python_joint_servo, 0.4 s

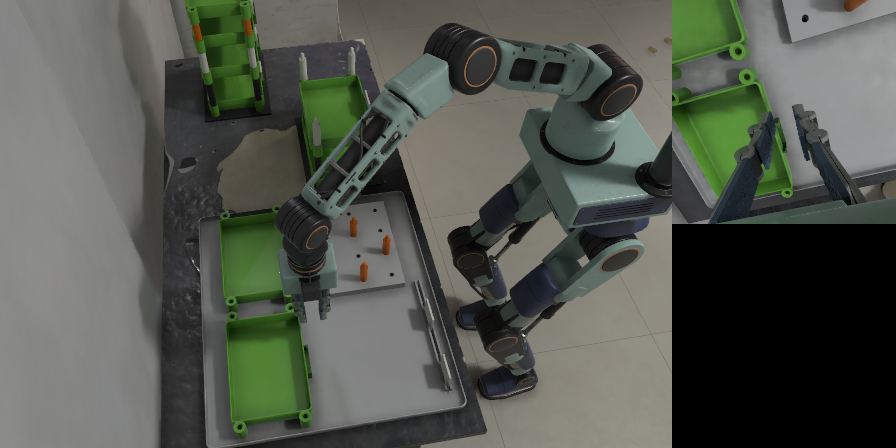R joints -12 59 19 65 -20 60 -57, 618 233 110, -1 -2 -100, -100 0 1, 26. Torso joints 371. Base. Camera 653 800 1128, -9 -60 -80, -99 16 -1
arm.servo_j([-0.208, 1.033, 0.337, 1.126, -0.347, 1.054, -1.002])
arm.gripper.move(0.026)
torso.move(0.371)
base.move(0.000, 0.000, 0.000)

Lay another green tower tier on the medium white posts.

arm.servo_j([-0.323, 1.246, 0.328, 0.790, -0.352, 1.154, -0.990])
